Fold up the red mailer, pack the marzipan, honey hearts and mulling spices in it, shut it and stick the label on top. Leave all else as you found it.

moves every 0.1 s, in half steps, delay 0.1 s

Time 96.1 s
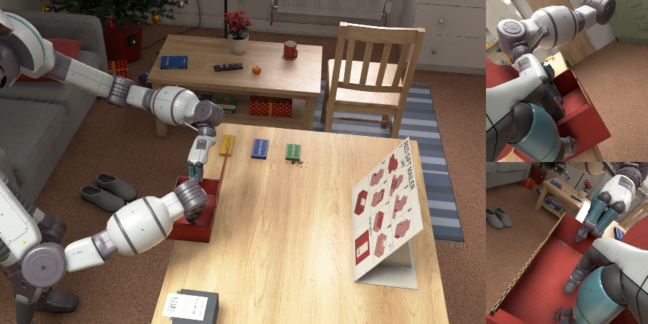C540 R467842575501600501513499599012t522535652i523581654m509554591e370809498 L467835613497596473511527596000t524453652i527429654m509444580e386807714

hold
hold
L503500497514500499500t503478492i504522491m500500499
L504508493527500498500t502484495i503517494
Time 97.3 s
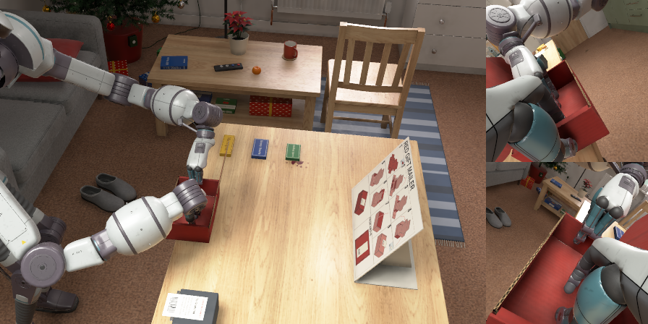C540 R467842575501600501513499599012t522536652i523582654m509554591e370809498 L467836612499599485511515598000t523455652i524430654m509444577e389804713

Li500504499
hold
Lt499495499
L503522500t500498499i501502499m500500501
L506512500t500499500i501500500
L507500501t500501500i500499500
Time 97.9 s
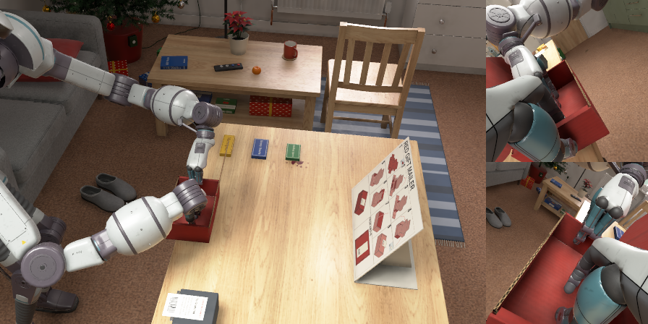C540 R467842575501600501514499599012t522536652i523582654m509554591e370809498 L467837612499599486511514598000t523456653i524430654m509444577e389804713

L508490500
L509474503499500501500t500501500i499499500
L506460508493502502500t500501500i500499500m500500499
L505450513487500502500t500505500i499495500m500500501
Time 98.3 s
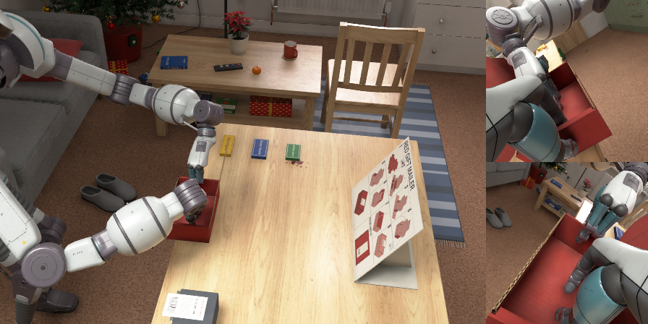C540 R467842575501600501513499599012t522536652i523582654m509554591e370809498 L468834612499599486511514598001t523457653i524428654m509444578e390804713

L503448514485500502500t500509500i499490500m500500502
L509446525485500502500t499511500i498487499m500500507
L520448546486498503500i499491500m500502511
L529462560483494503500i499497500m500501508
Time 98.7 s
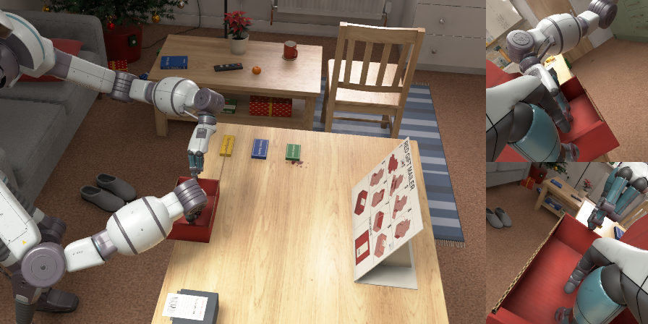C540 R467842575501600501513499599012t522536652i523582654m509554591e370809498 L468822615498597476511524596014t522465653i523418654m509444580e389802716

L531486561477492504500m500500507
L530506555472490504500m500500503
L530516553470488503500m500500503
L530516550469488501500m500500502e462524511
